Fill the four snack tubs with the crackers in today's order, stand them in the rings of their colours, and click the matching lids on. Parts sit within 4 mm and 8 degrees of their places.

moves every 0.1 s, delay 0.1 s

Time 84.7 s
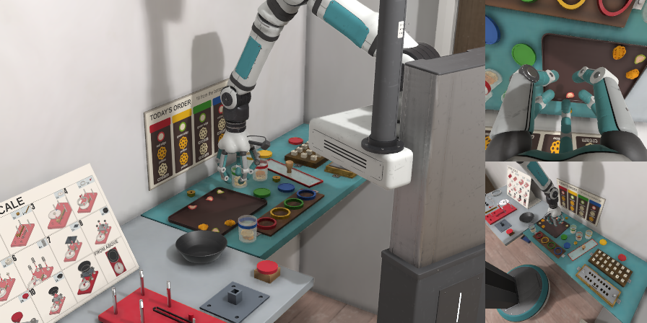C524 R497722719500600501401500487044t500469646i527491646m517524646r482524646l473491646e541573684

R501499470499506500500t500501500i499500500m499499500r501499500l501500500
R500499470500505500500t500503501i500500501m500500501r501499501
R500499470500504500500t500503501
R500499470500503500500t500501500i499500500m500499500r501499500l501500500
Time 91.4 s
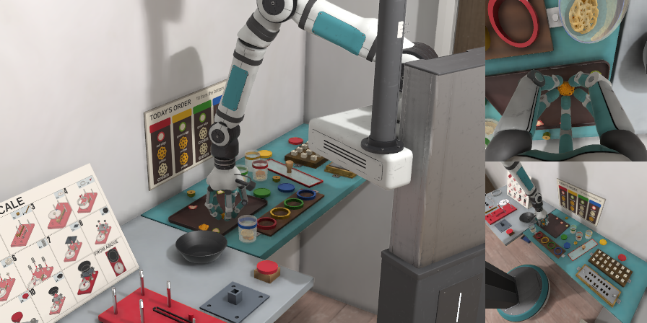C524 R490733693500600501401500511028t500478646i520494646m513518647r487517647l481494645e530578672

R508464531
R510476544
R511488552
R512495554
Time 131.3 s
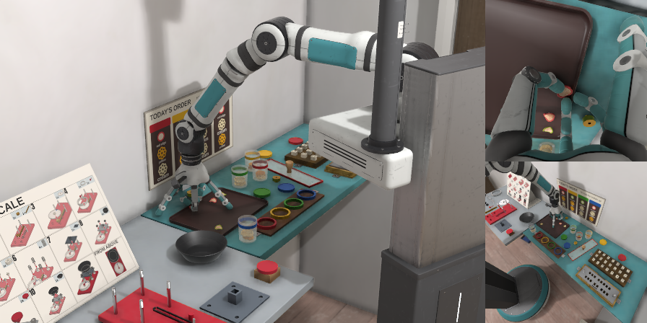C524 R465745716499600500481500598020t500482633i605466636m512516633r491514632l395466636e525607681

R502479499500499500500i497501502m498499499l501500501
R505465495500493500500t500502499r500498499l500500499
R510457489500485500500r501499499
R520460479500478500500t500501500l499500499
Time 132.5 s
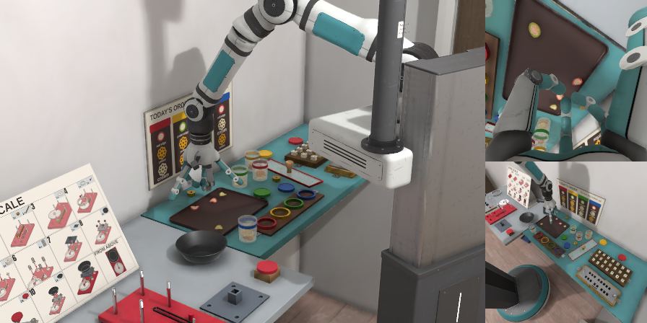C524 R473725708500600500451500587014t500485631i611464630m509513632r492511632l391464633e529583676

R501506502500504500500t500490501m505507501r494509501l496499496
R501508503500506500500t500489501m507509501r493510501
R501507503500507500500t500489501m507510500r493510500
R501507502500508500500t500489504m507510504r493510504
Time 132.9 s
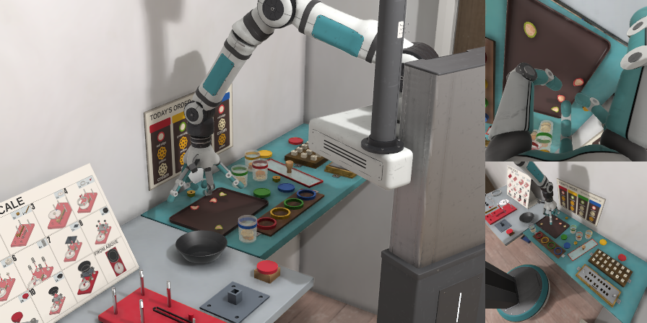C524 R473728709500600500457500590034t500474633i612464629m515520633r486520633l391464633e529586677

R502508502500507501500t500489508m507510508r493510508
R502508503500506501500t500490510m506509510r495506508
R501507503500505500500r496506507
R501507503t500496504
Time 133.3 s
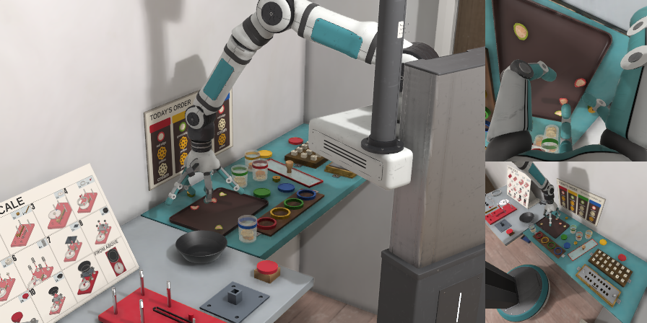C524 R473733710500600500467500595063t500460643i613464629m523533642r477531641l391464633e528590678

R501506502t500497502
R501502501t500499500
R502500500t500501499
hold
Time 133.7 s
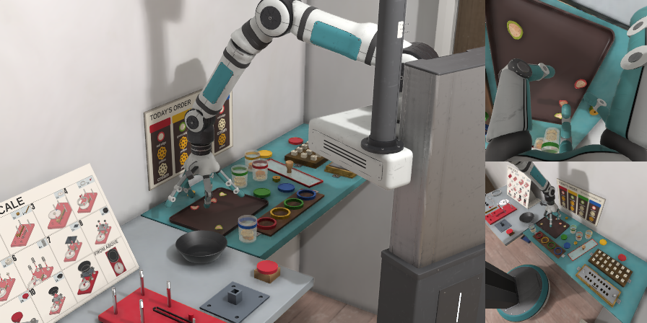C524 R473734711500600500468500595067t500458644i613464629m524533643r476533643l391464633e528592679

hold
hold
R502507500
R502515500
R502515499
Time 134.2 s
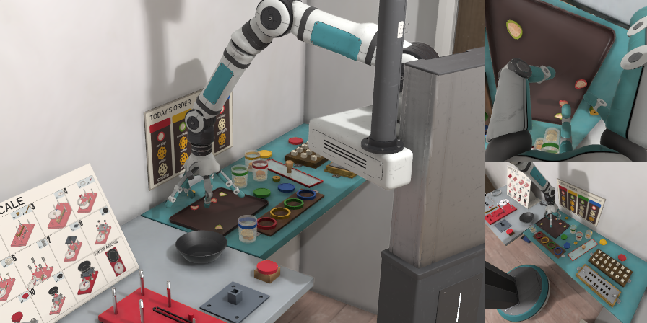C524 R473737711500600500468500595066t500459643i613464629m524533643r476533643l391464633e527594679

R501510500
R501505500
R502502499
R505500497
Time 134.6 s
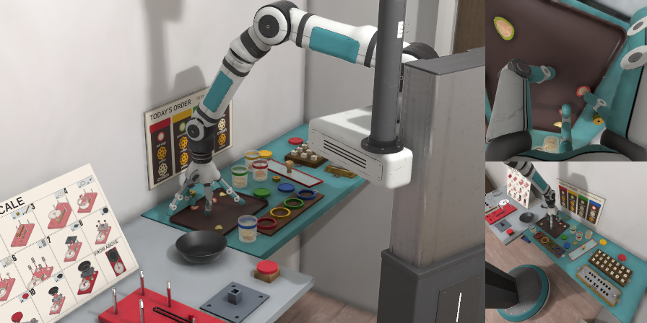C524 R473741711500600500468500595066t500459643i613464629m524533643r476533643l391464633e526597679

R507499496
R509499495
R509499494m501500500
R509499494
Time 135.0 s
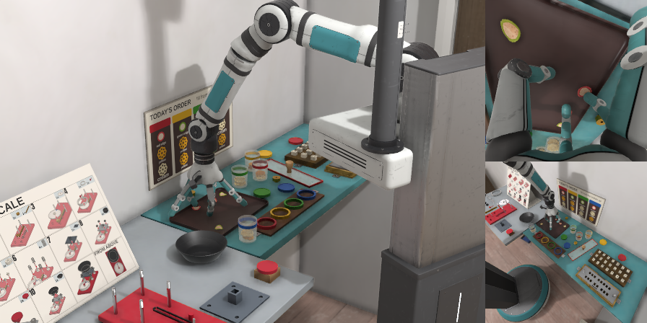C524 R475741709500600500468500595066t500459643i613464629m524533643r476533643l391464633e527595679

R509500494
R509499494
R508499495
R505498497
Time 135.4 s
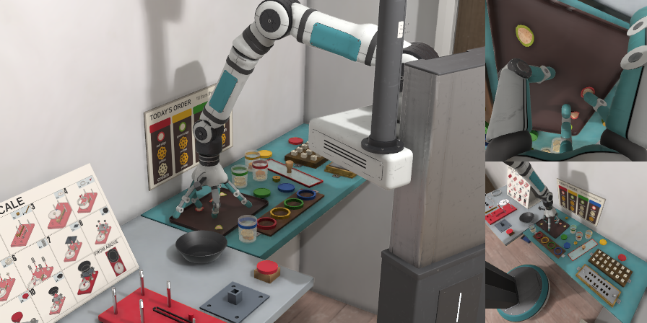C524 R479741707500600500468500595066t500459643i613464629m524533643r476533643l391464633e527593679

R502497499
R497492502
R493488506
R487490510
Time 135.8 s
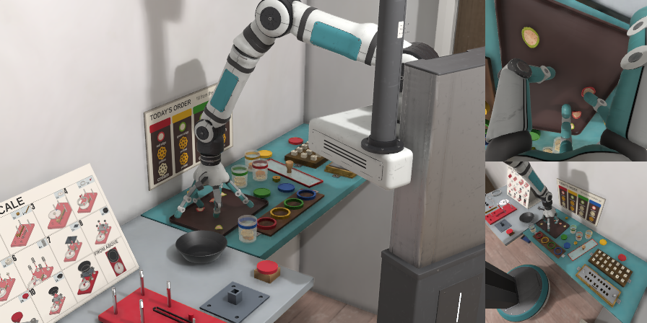C524 R479740706500600500468500595066t500459643i613464629m524533643r476533643l391464633e527592678

R482495514
R482498513
R486498511
R493498506
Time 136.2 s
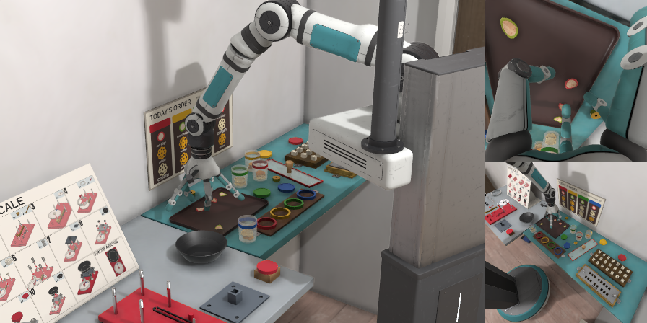C524 R471738712500600500468500595066t500459643i613464629m524533643r476533643l391464633e527596680

hold
hold
R501499499
hold
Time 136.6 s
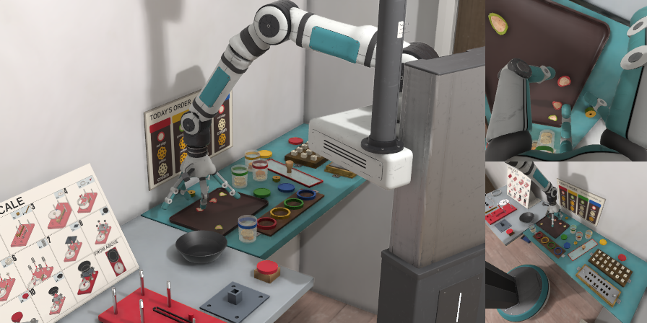C524 R470737713500600500468500595066t500459643i613464629m524533643r476533643l391464633e527597680

hold
hold
R502499500500496500500t500503496m497497496r502497496
R502499499500491500500t500507492m495494492r504494492
R502499499500486501500t500509490m494492490r506492490
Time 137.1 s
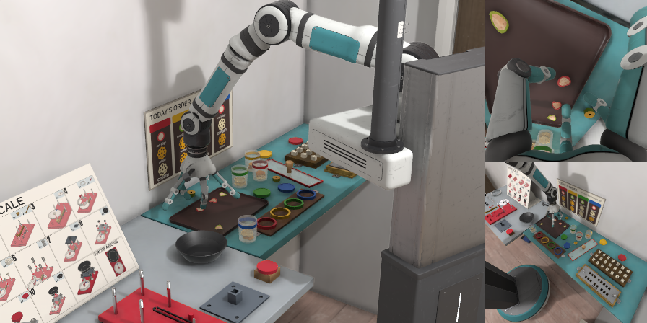C524 R470737713500600500462500592059t500462640i613464629m522530639r478530639l391464633e527597680

R502499499500483501500t500510493m494492493r506491493
R502500499500483500500t500508497m494492497r506492497
R502500499500483500500m498497499r502497499
R502500499500482500500t500503500m498497500r502497500
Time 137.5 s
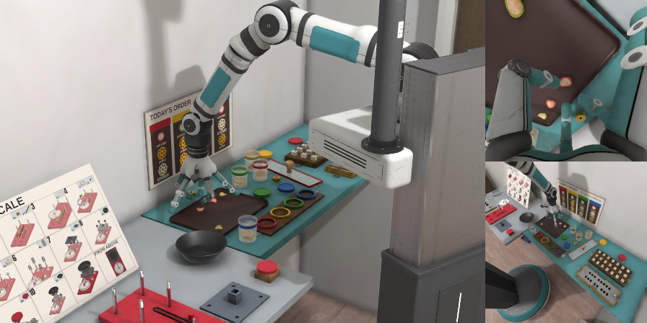C524 R470738713500600500439500579037t500473633i613464629m515521633r485521633l391464633e527596680

R501500500500482500500t500503500m499498500r501498500
R501500500500483500500t500493503i500500501m499498499r501498499
R502500499500483500500t500494501i498500502m498497499r502497499l499500499
R502500499500482500500t500503499i500500501m499499500r501499500l496499496
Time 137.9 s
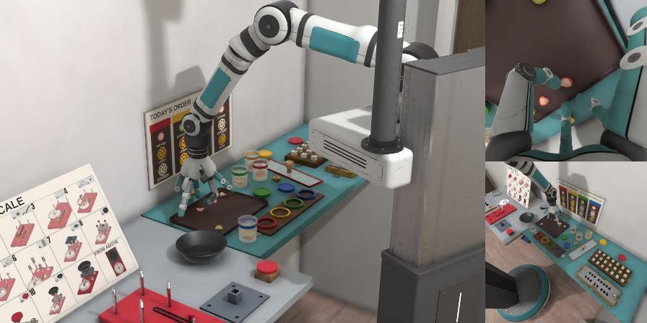C524 R470738713500600500422500563036t500471635i613464629m515520632r486520633l391464633e527597680

R501500499500482500500l496499496
R501500500500483500500l496499496
R502500500500483500500
R502500500500483501500
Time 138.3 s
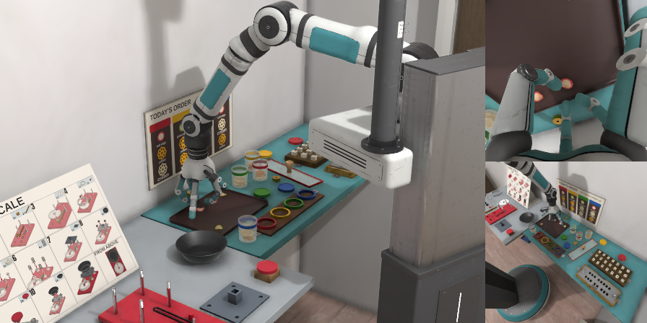C524 R470739713500600500407500536031t500476633i613464629m514519633r486519633l392465633e526597680

R501500499500483501500l494498494
R501500499500483500500
R501500500501482500500
R501500500501482500500l496499496
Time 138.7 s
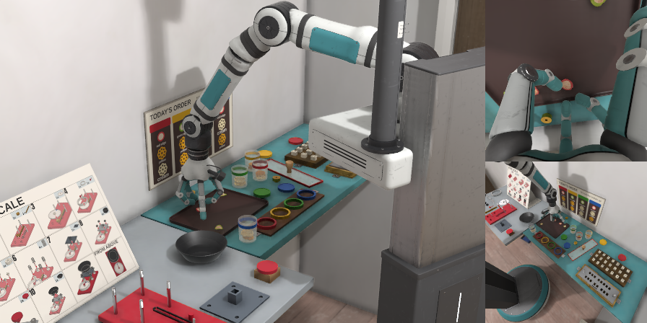C524 R470739713500600500401500514031t500477633i613464629m514519633r486519633l390464632e526598680

R501500499500483500500l496499496
R501500499500483500500
R502500500500483500500
R502500500500483500500
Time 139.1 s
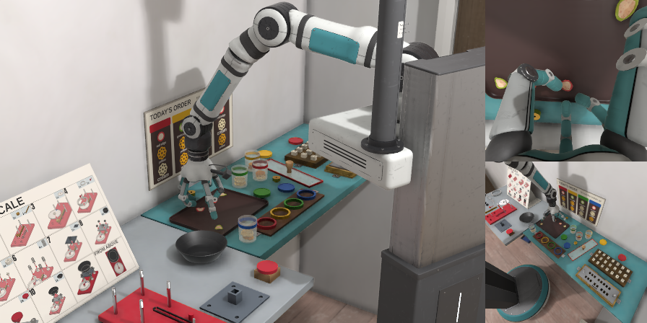C524 R470740713500600500401500483031t500477633i613464629m514519633r486519633l389464631e526598680

R501500500500483500500
R501500500500482500500
R501500499500482500500
R502500499500483500500
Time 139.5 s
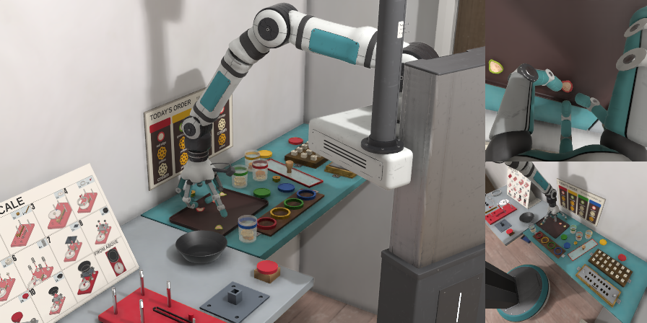C524 R470741713500600500408500460031t500477633i613464629m514519633r486519633l389464631e526599680

R502500500500483500500
R501500500500483501500
R501500500500483501500
R501500499500482500500
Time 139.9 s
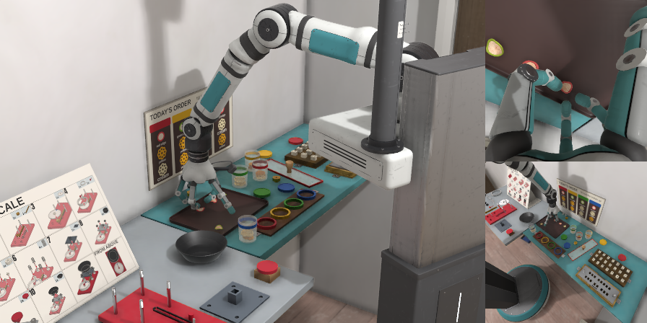C524 R470741713500600500424500435031t500477633i613464629m514519633r486519633l389464631e526599680

R501500499500482500500
R501500500500483500500
R502500500500483500500
R502500500500483500500
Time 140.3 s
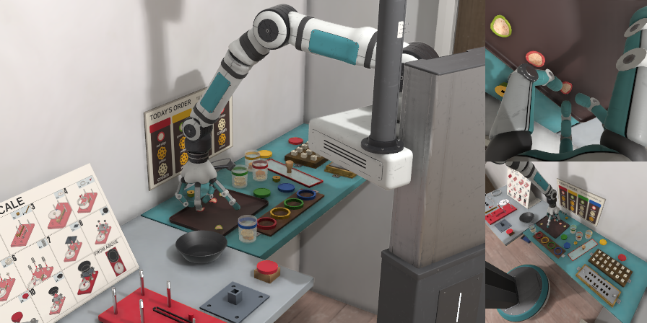C524 R470742713500600500444500417031t500477633i613464629m514519633r486519633l389464631e526600680

R501500500500483500500
R501500500500482500500
R501500499500482500500
R501500499500483500500
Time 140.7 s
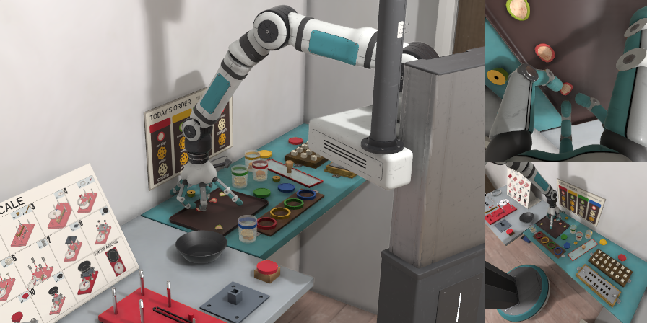C524 R470742713500600500469500405031t500477633i613464629m514519633r486519633l389464631e526600680

R501501500500483500500
R501504500500486501500
R502507500500489501500
R502505500500494500500
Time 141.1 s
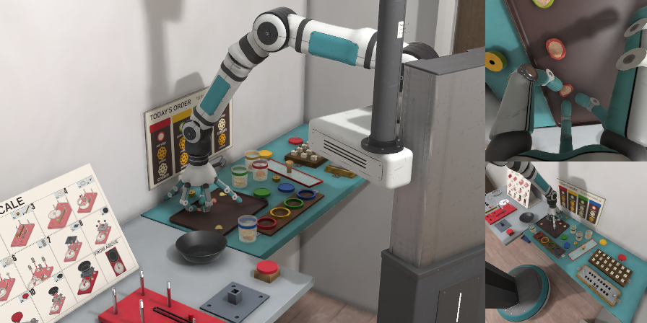C524 R470744712500600500488500401031t500477633i613464629m514519633r486519633l389464631e526601680

hold
R501499499
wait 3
Rt500503500m498497500r502497500l498499498
Rt500505500m497496500r503496500
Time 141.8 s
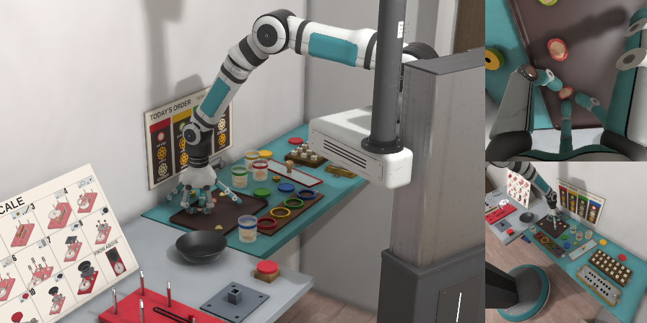C524 R470745712500600500492500400030t500477633i613464629m514519633r487519633l389464631e526603680

Rt500505500m497496500r503496500
Rt500505500m497496500r503496500
Rt500505500m497496500r503496500
Rt500501499m499499499r501499499
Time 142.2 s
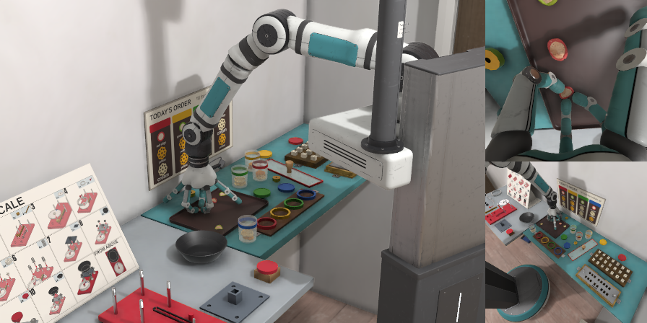C524 R470745712500600500492500400020t500482633i613464629m511515633r489515633l389464631e526603680

Rt500501498i496501503m499499498r501498498l501500501
Ri495502505l503501502
Rt500503499i494502505m498498499r502497499l503501503
Ri494502505l503501502
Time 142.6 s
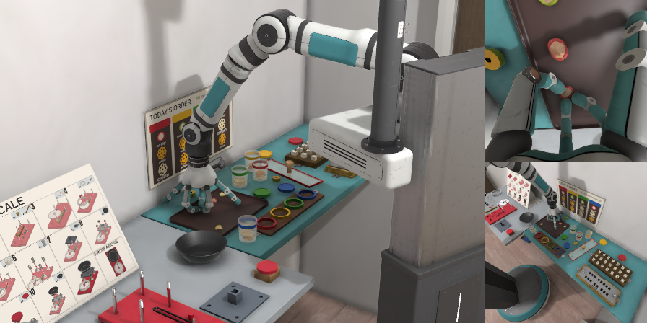C524 R470745712500600500491500400019t500483632i609465633m510514632r490514632l392465633e526603680

Ri497501502l505501504
Rl504501503
Rt500503498l505501503
R501495500
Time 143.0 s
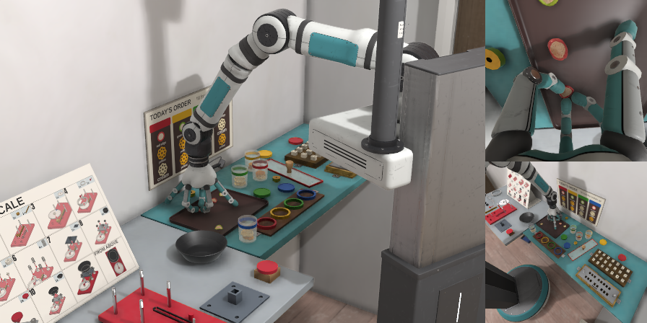C524 R470745713500600500491500400018t500483633i602467638m510514633r490514633l396466637e526602680

R501487500i503499497l503501502
R502476498500504500500
R504467496500511500500
R508465492500518500500
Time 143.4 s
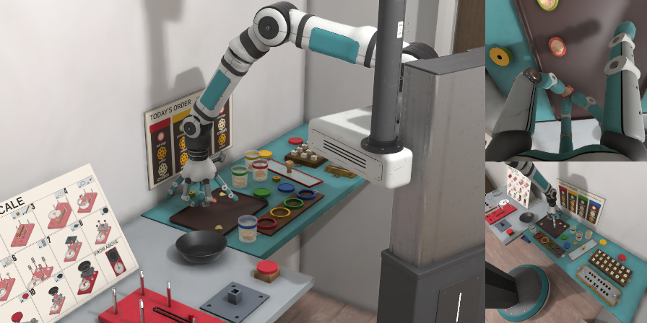C524 R471736712500600500484500401018t500483633i601467639m510514633r490514633l399467639e527594679

R513468486500525500500
R517475480500528500500
R520482476500529500500
R523490474500529500500
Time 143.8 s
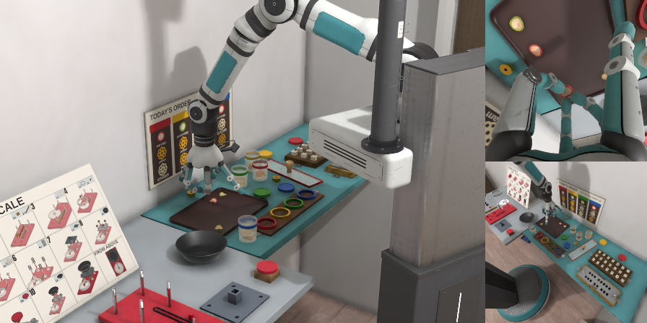C524 R476726705500600500451500413018t500483633i601467639m510514633r490514633l399467639e530583676

R524495472500529500500m500497498r501497497
R525498472499529500500
R525499472499529500500
R525499472499529500500
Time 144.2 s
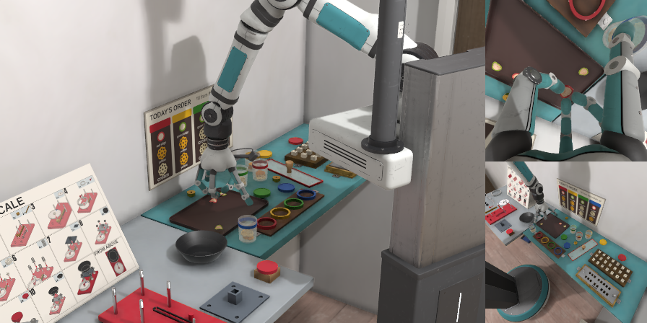C524 R487724693500600500418500443018t500483633i601467639m511513633r490514633l399467639e532573671

R525499472500529500500
R525500471500529499500m498499499
R524501471499529499500
R524503472499527500500
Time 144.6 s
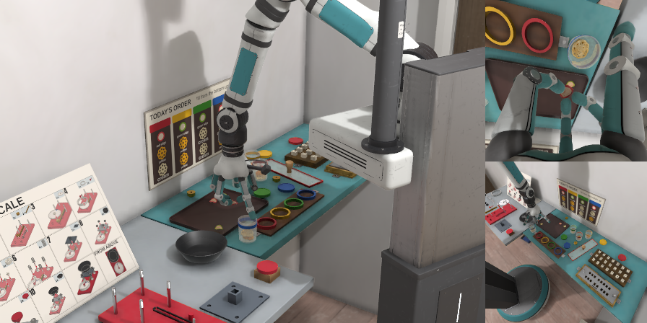C524 R497724681500600500401500484018t500483633i601467639m511513633r490514633l399467639e533568666

R524507474500522500500
R519511479500514500500
R510514488500506500500
R504511496
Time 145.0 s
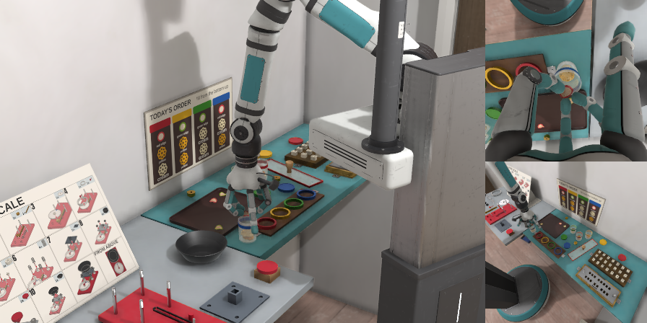C524 R506729670500600500401500512018t500483633i601467639m510514633r489514633l399467639e531568661

R501504500
R502500500
hold
hold
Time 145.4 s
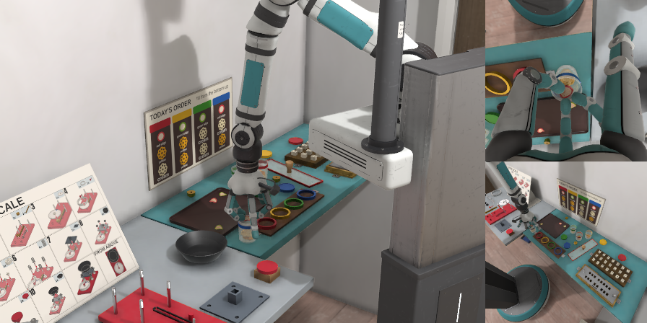C524 R506730670500600500401500512018t500483633i601467639m510514633r489514633l399467639e531569661

hold
Rt500502499i502499498m499499500r501499499
Rt500499500i501500500m500499500r500499500
Rm500501500r500501500
Rm501501500r499501500
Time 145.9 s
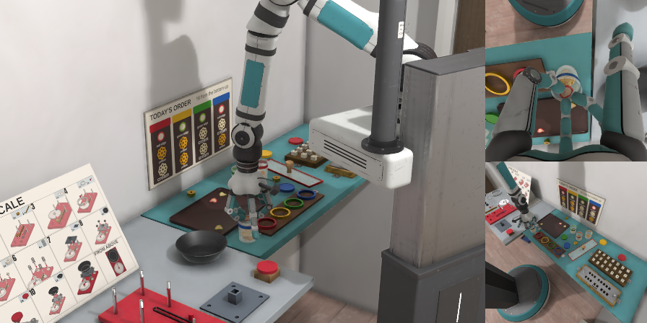C524 R506730670500600500401500512019t500482633i600468640m510513633r489514633l399467639e531569661

Rt500498500i503499498m501502500r499502500l498499499
Rt500495500i507497495m503505500r497505500l493498495
Rt500492500i508497493m505507500r495507500l491497493
Rt500491500i506498495m505508500r495507500l492498493
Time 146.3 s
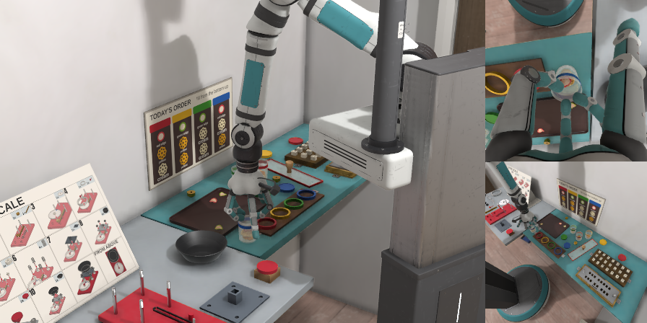C524 R506730670500600500401500512028t500478633i606466636m513517633r487518633l394465635e531569661

Ri507498494l494498495
Ri507498494m502503500r498503500l496499496
Ri504499496
Ri502499498
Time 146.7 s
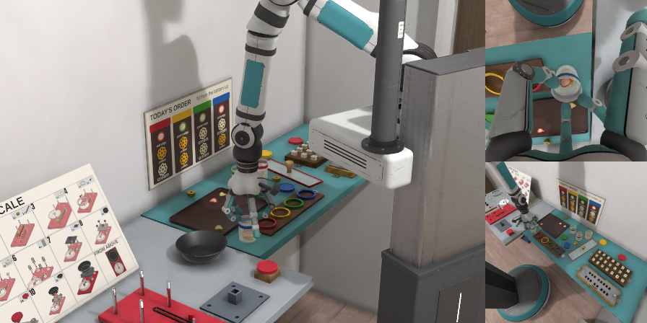C524 R506730670500600500401500512040t500471633i611464631m516523633r483522633l388464630e531569661

hold
Ri503499497l498499498
Ri502499498l498499498
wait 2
R501492500500498500500t500504500m498497500r502497500l495499496
R498484501500496500500t500506500m497496500r503496500
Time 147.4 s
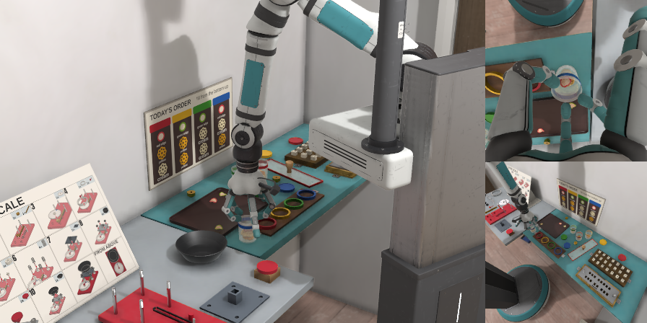C524 R506730670500600500401500512041t500471633i613463629m516523633r483523633l392465633e531569661

R489480507500494501500m497496500r503496500
R479480514500492500500t500505500m497496500r503496500
R470487520500491500500t500501499i499500501m499499499r501499499l500500499
R466496523500492500500t500502499i497501503m499498499r502498499l503501503
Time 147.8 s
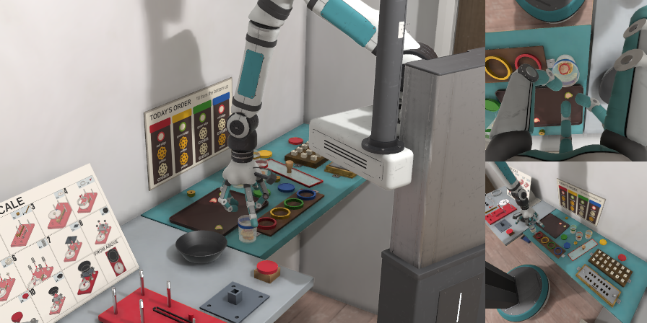C524 R499722675500600500400500501029t500478633i613463629m513518633r486518633l387464629e534565662

R468505521500493500500t500500499i500501500m500499500r501500500l500500499
R474511518500495500500t500502499i499501501m499498499r501498499l501500501
R485513510500497501500i498501502l503501502
R495512504t500499500i502499498m499500500r499500500l498499498
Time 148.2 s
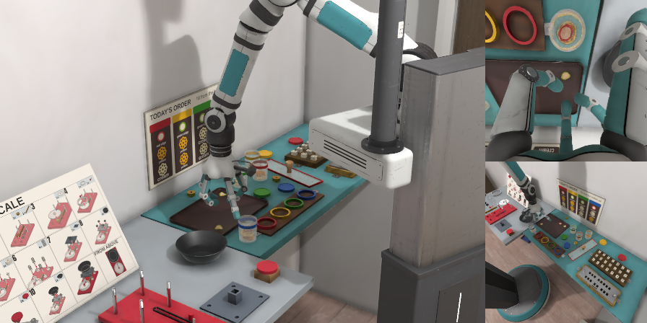C524 R487725683501600499400501492027t500479632i611464631m513517632r487518632l389464631e530571665

R500507501t500501500i501499499m499499500r501499500l498499498
Ri499500500l498499498
R501499499i497501502l501500501
R501499499t500500501i503499497m500500501r500500501l495499496
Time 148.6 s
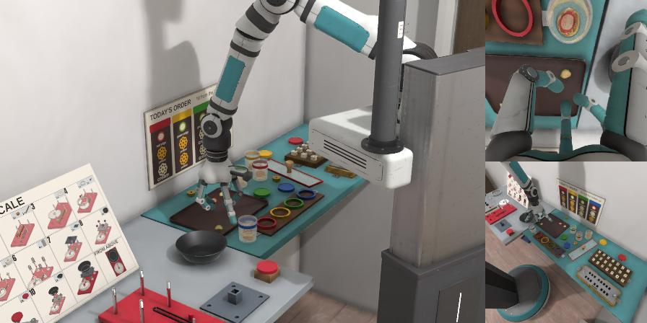C524 R485728684500600499400500491024t500480632i610464632m512516632r488516632l392465633e529575666

Rt500499501m501501501l496499497
R501499500
Rl497499497
hold
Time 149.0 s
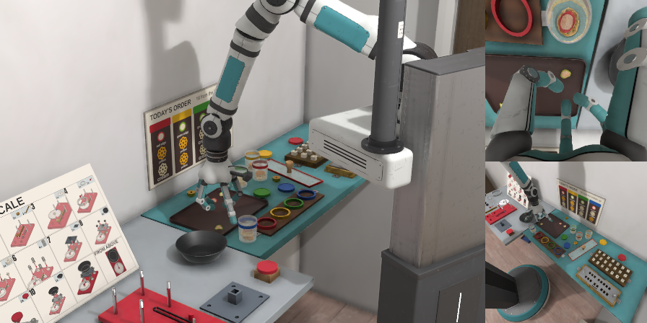C524 R485728684500600500400499491025t500479632i612463629m512517633r488517633l389464631e529575666

R501500500
R502507500500501500500
R502514500500503500500
R502522500500503500500
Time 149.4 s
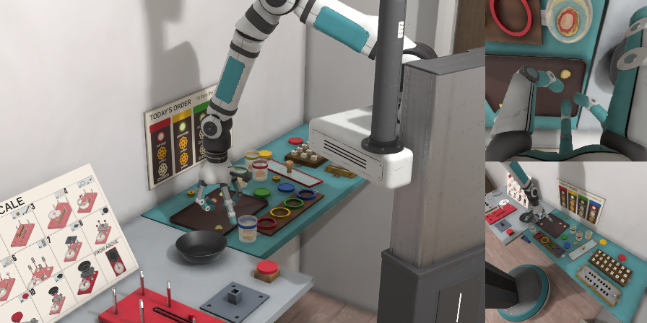C524 R485731684500600499400500493025t500479632i613463629m512517633r488517633l387464629e527578666

R502527500500503500500
R502524500500503500500
R502517500501503500500
R502512500
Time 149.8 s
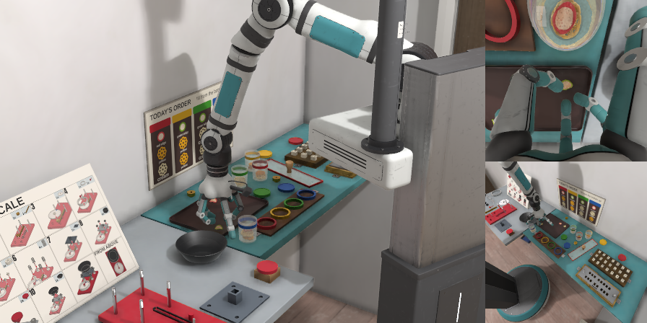C524 R485741684500600499400500497025t500479632i613463629m512517633r488517633l387464629e525585668

R502509499
R501504499
R500501500
hold
